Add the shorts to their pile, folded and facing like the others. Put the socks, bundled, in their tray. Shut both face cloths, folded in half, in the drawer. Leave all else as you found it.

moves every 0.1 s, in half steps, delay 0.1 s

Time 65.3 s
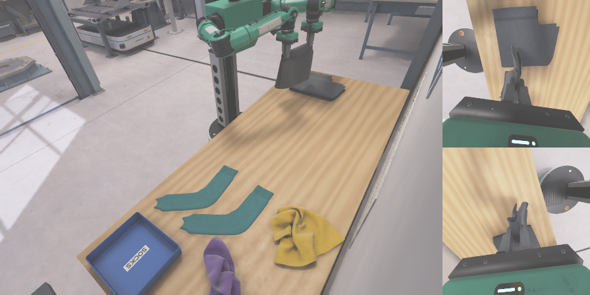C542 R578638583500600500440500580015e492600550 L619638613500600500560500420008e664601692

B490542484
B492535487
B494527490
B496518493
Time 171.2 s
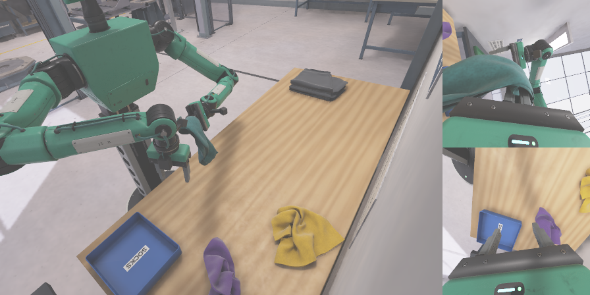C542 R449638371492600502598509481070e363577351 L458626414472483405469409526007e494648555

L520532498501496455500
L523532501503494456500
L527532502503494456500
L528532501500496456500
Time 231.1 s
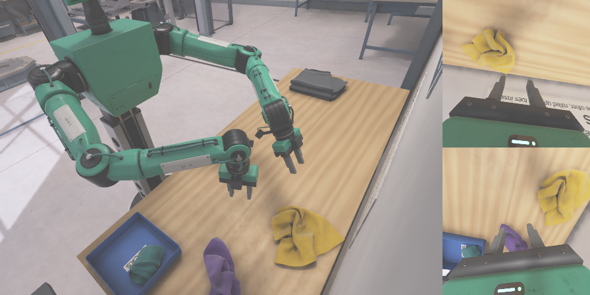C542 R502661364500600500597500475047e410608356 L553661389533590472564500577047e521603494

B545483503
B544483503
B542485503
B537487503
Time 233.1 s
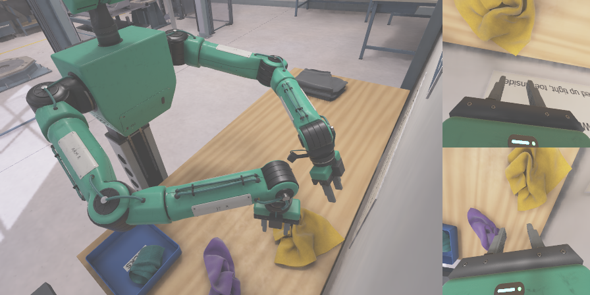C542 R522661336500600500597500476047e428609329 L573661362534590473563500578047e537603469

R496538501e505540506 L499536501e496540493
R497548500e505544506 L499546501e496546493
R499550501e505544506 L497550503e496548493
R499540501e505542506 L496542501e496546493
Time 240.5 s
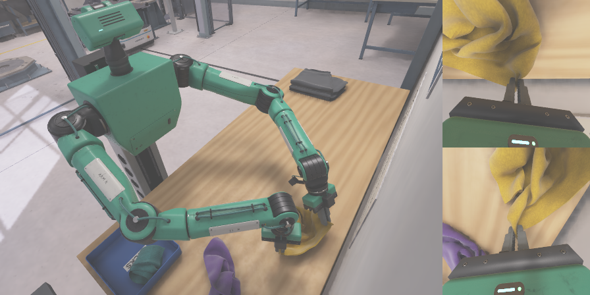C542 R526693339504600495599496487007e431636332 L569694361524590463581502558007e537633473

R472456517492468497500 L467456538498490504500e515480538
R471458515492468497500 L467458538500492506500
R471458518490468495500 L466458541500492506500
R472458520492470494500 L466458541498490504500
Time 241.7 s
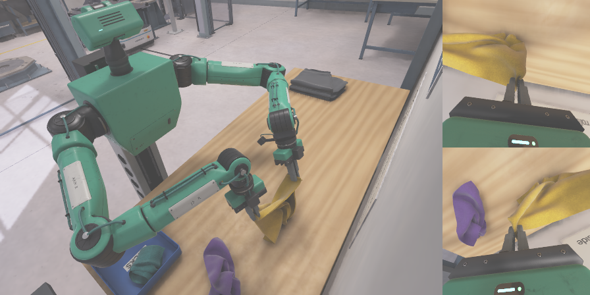C542 R506663354526596487580486558007e413625316 L543664391521591465567513573007e544621501

R460452533496474490500 L446452551501494507500
R460452533496472490500 L446452551500494508500
R460452533496472493500e477478486 L443452551500494508500
R464454532496476493500 L448454547501494507500
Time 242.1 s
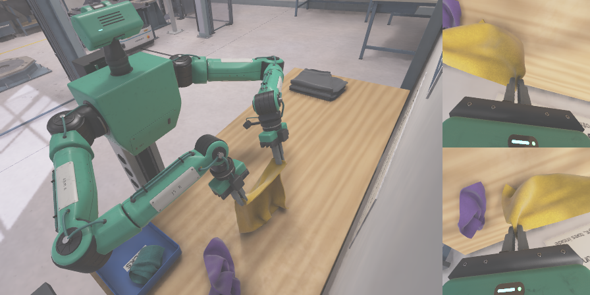C542 R499654360534593490567484572007e406621312 L533654400517592465563517576007e544618509

R476472521499486496500 L467472529
hold
R500500500500498500500
hold
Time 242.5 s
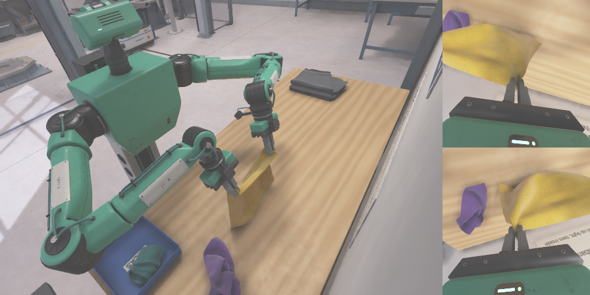C542 R496650363537593491562483577007e405620311 L529651404516593466562517577007e544616511

L499496501
R496496501
R496492501 L496492501
R497480500e501482501 L497480500e501480499
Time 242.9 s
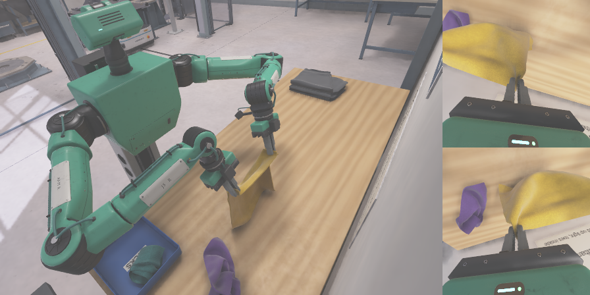C542 R496650363537593491561483577007e404619311 L529650404516593466562517577007e544616511

R499464501e501464501 L497466500e501462499
R499452501e503456500 L499452501e499456499
R496446501e503454500 L497444503e500454497
R497450500e503458500 L499450501e500458497
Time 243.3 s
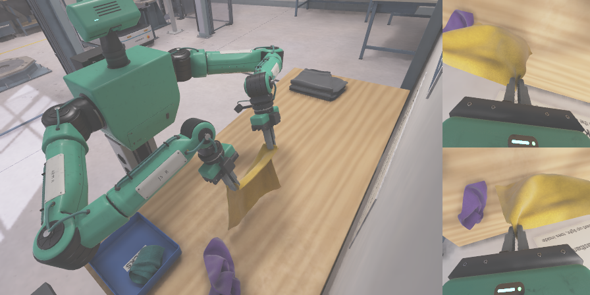C542 R496640363537593491561483577007e405610311 L529641404516593466562517577007e544606511

R497460500e501464501 L497460500e500464497
R499458501e501462501 L497458500e500462497
R499456501e501458501 L497454500e500458497
R497456500e501458501 L499456501e500458497
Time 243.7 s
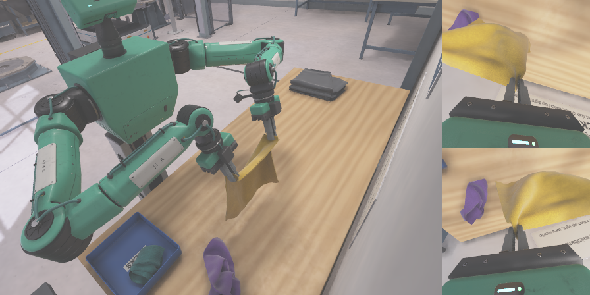C542 R496629363537593491561483577007e405601311 L529630404516593466562517577007e544597511

R497462500e500460500 L499462501e500460500
R497474500e500470500 L497474500e500470500
hold
hold
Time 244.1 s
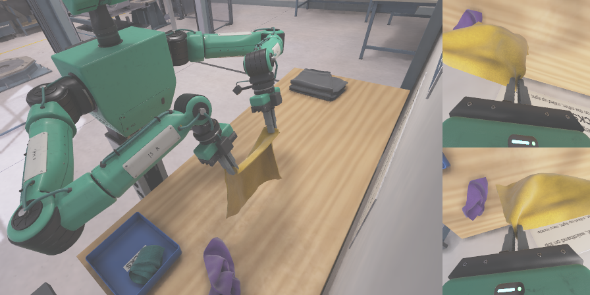C542 R496625363537593491561483577007e404594311 L529626404516593466562517577007e544591511

hold
hold
hold
hold
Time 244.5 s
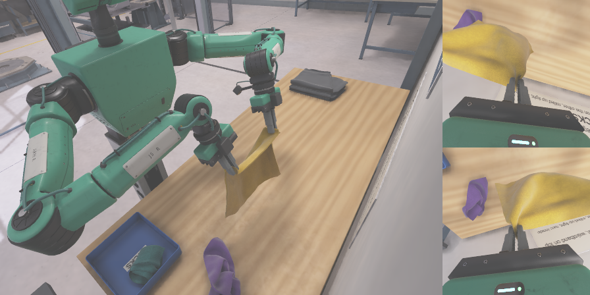C542 R496625363537593491561483577007e404595311 L529626404516593466562517577007e544591511

hold
hold
hold
hold
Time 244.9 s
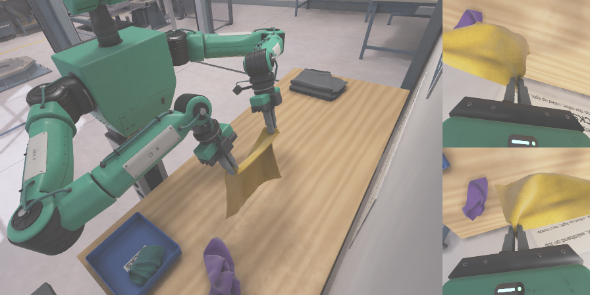C542 R496625363537593491561483577007e404595311 L529626404516593466562517577007e544591511

hold
hold
hold
hold
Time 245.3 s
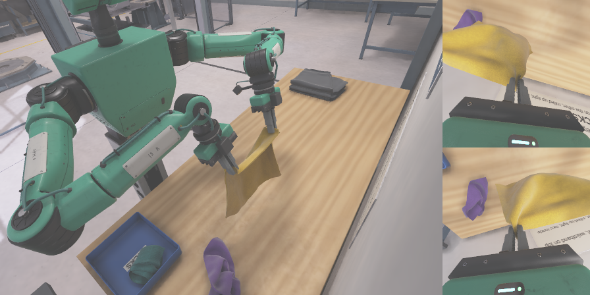C542 R496625363537593491561483577007e404595311 L529626404516593466562517577007e544591511

hold
hold
hold
hold
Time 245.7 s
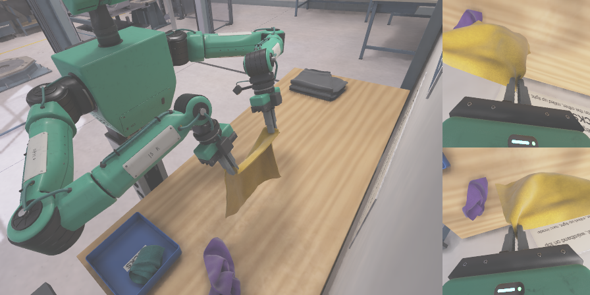C542 R496625363537593491561483577007e404595311 L529626404516593466562517577007e544591511

hold
hold
hold
hold
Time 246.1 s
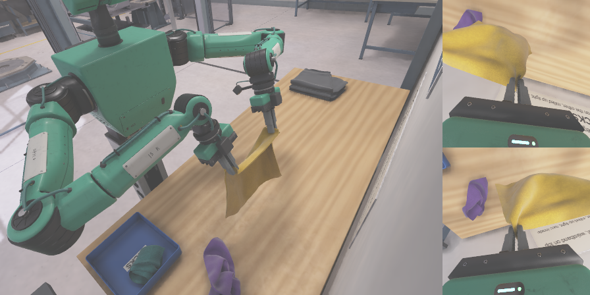C542 R496625363537593491561483577007e404595311 L529626404516593466562517577007e544591511

hold
hold
hold
hold
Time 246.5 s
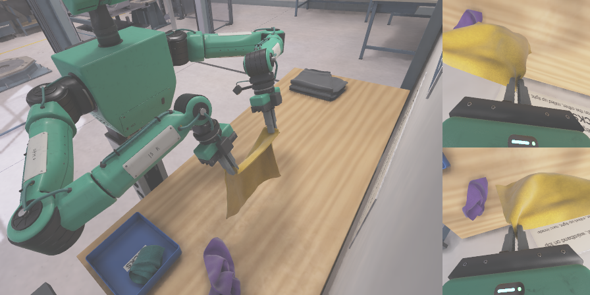C542 R496625363537593491561483577007e404595311 L529626404516593466562517577007e544591511

hold
hold
hold
hold
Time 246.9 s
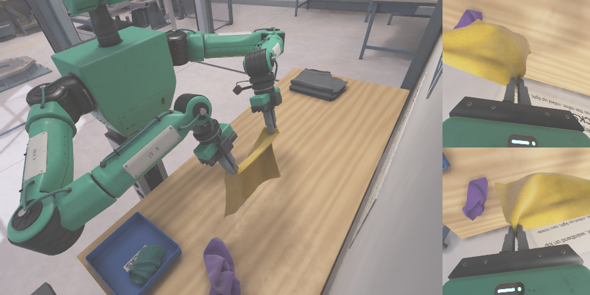C542 R496625363537593491561483577007e404595311 L529626404516593466562517577007e544591511

hold
hold
hold
hold
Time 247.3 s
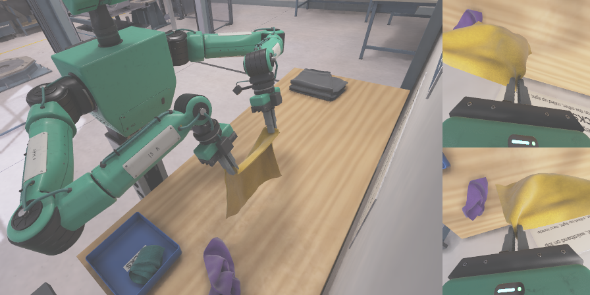C542 R496625363537593491561483577007e404595311 L529626404516593466562517577007e544591511

hold
hold
hold
hold
hold
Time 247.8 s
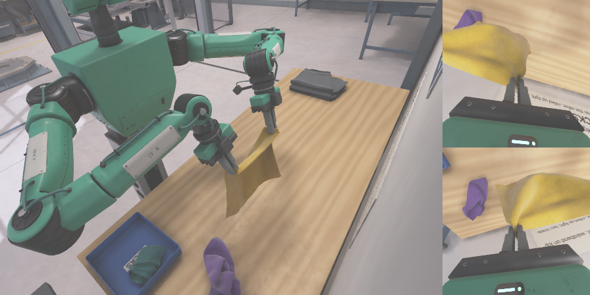C542 R496625363537593491561483577007e404595311 L529626404516593466562517577007e544591511

hold
hold
hold
B498503500
B494509500
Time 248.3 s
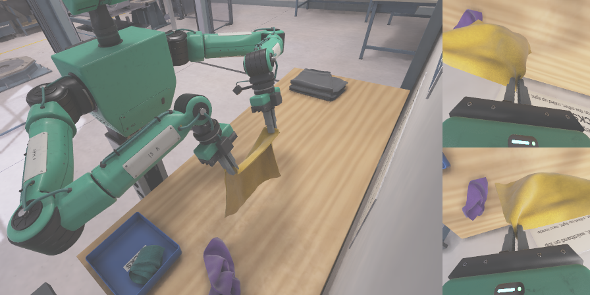C542 R496625363537593491561483577007e405595312 L529626404516593466562517577007e544591512

B488516500
B483523500
B478530500
B474536500
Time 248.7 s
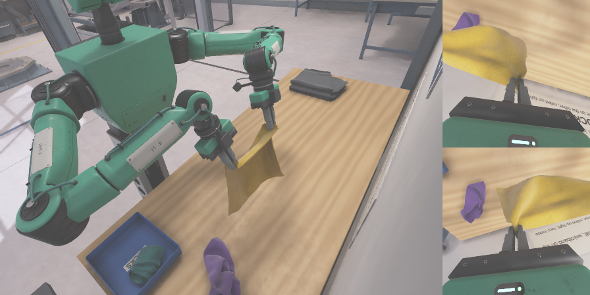C542 R496625372537593491561483577007e405594324 L530626414516593466562517577007e544591524

B470541500
B467546500
B464550501
L498498504 B462552501
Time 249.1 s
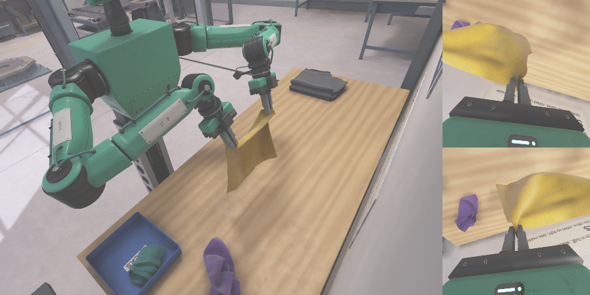C542 R498625396537593491561483577007e407594348 L531626437516593466562517577007e546591548

B461554500
B460555500
B460555500
B461554501
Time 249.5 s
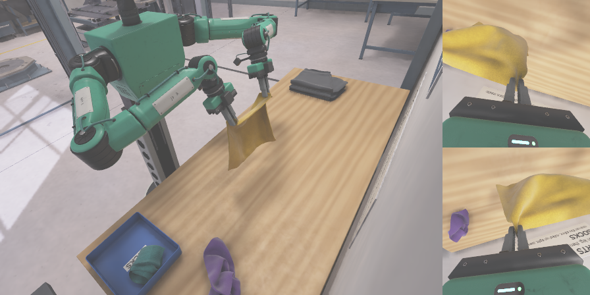C542 R499625426537593491561483577007e408595378 L533626468516593466562517577007e547591578

B462552501
B464549500
B468544500
B472539500
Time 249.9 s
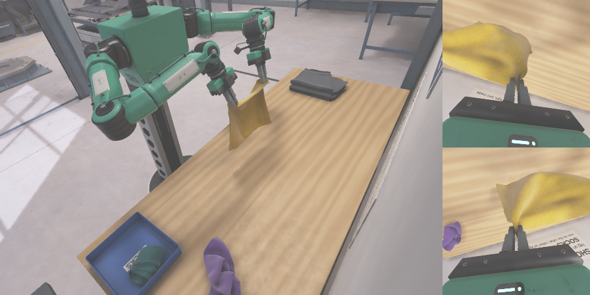C542 R501625455537593491561483577007e410595405 L534626496516593466562517577007e548591605

B475534500
B480528500
B485521501
B490514501
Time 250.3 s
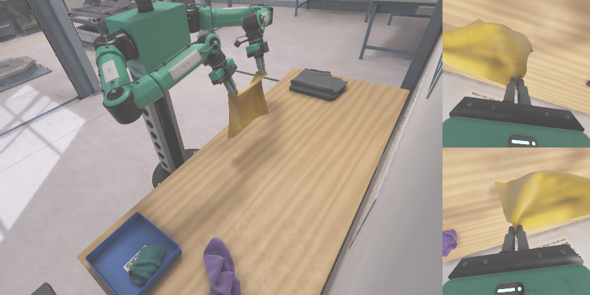C542 R502625472537593491561483577007e410595421 L535626513516593466562517577007e549591621

B495507500
hold
hold
hold
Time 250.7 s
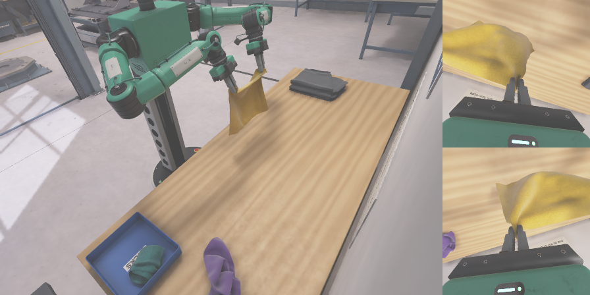C542 R502625475537593491561483577007e410595423 L535626516516593466562517577007e549591623

R497496505
hold
hold
hold
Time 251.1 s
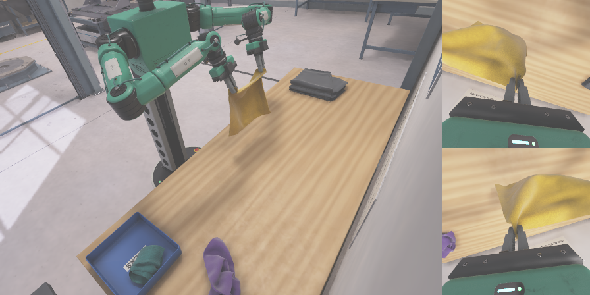C542 R502625475537593491561483577007e411594423 L535626516516593466562517577007e549591623

hold
hold
hold
R501500486491502490500 L504500486491498490500
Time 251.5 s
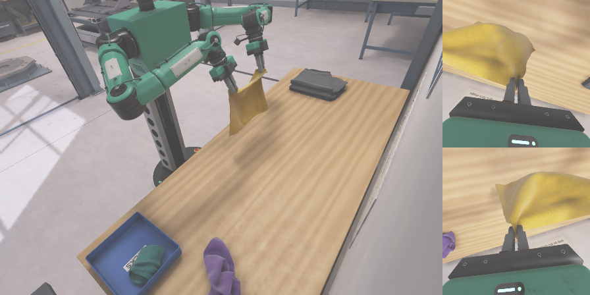C542 R502625475537593491561483577007e411595423 L535626516516593466562517577007e549591623

R506502468484506479500 L508502469483496478500
R507504462482506476500 L506502465480494475500
R507502462480506475500 L507502462480494475500
R507502462480506475500 L509502465482494476500
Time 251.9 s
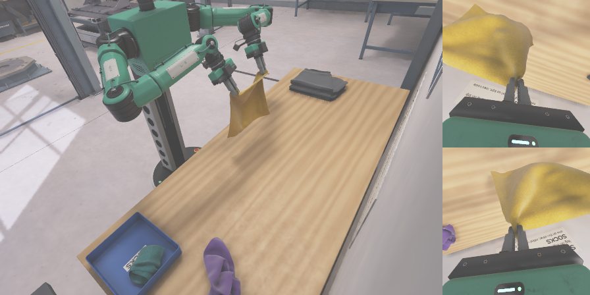C542 R504626468549585480561483577007e405596421 L537627510531584456562517577007e549594620

R506502465480506475500 L508500466479494476500
R506502465480506475500 L508500466479494476500
R506500465480506475500e478512496 L509500468480494475500
R506500465480506475500 L509500468480494475500
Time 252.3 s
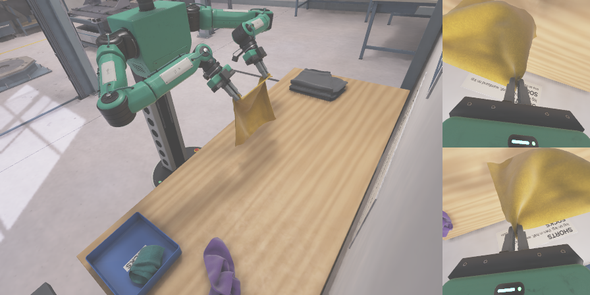C542 R506627460563570465562483577007e400600420 L540627502547570446562517577007e549599616

R505500463479506476500 L508500466479496476500e496522477
R505500466480506475500 L509500468479494476500
R503500468482506476500 L507500472482494476500
R501500480488504487500 L502498485490496485500
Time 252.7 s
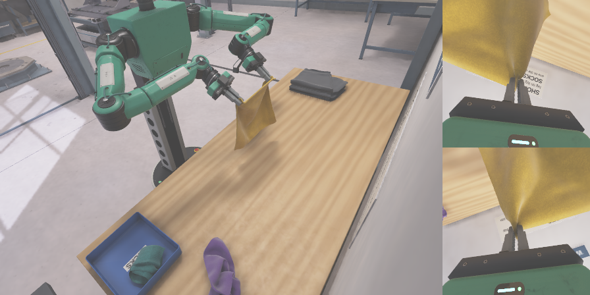C542 R508627452572551453562482577007e395604419 L542628494561551439562518577007e548604611

L499498496
L500496503499500499500
hold
hold
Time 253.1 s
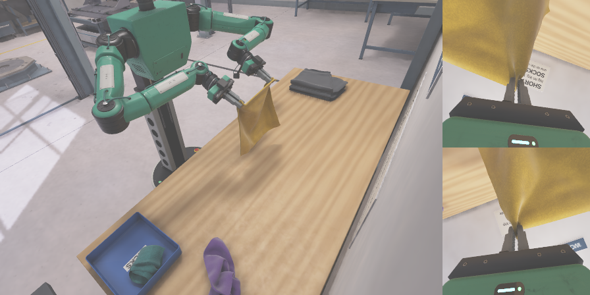C542 R508628450574546451562483577007e395605420 L542628493564546438562517576007e547605610

hold
hold
hold
hold
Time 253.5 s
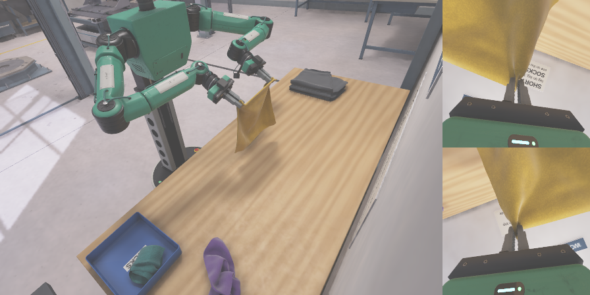C542 R508628450574546451562483577007e395605420 L542628492563546438562517576007e547605610

hold
hold
hold
hold
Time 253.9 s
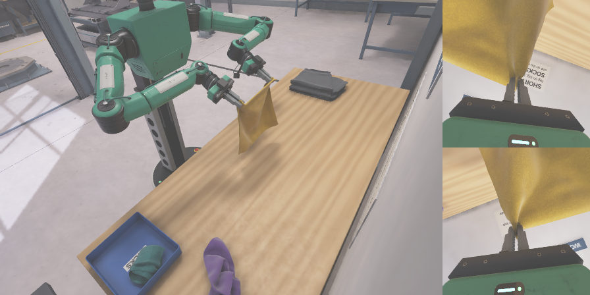C542 R508627450574546451562483577007e395605420 L542628493563546438562517576007e547605610

hold
hold
hold
hold
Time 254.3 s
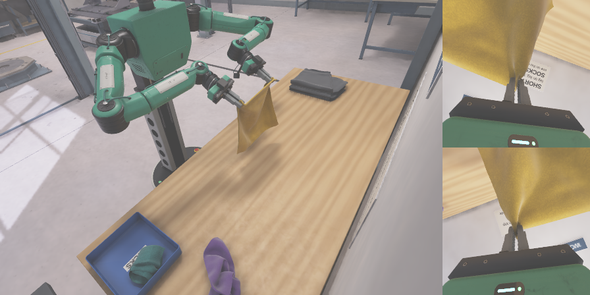C542 R508627450574546451562483577007e395605420 L542628493563546438562517576007e547605610

hold
hold
hold
hold
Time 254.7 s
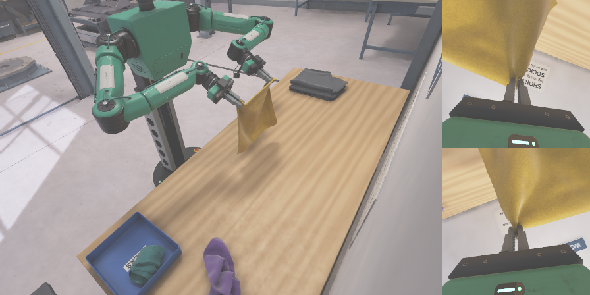C542 R508628450574546451562483577007e395605420 L542628493563546438562517576007e547605610

hold
hold
hold
hold
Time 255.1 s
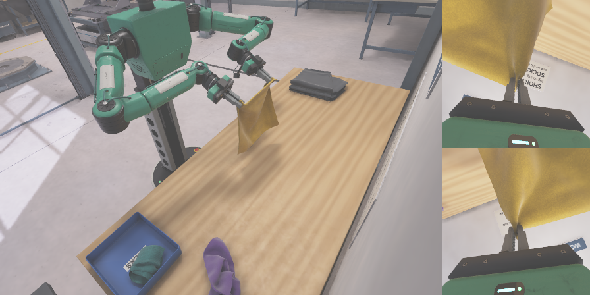C542 R508628450574546451562483577007e395605420 L542628493563546438562517576007e547605610

hold
hold
hold
hold
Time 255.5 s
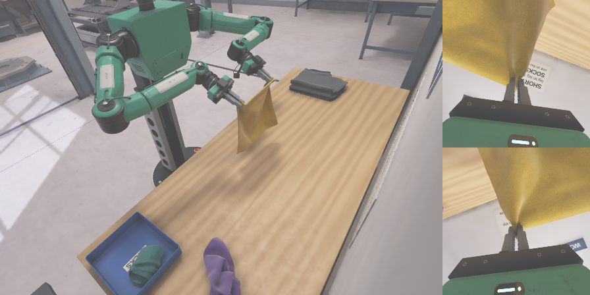C542 R508628450574546451562483577007e395605420 L542628493563546438562517576007e547605610

hold
hold
hold
hold
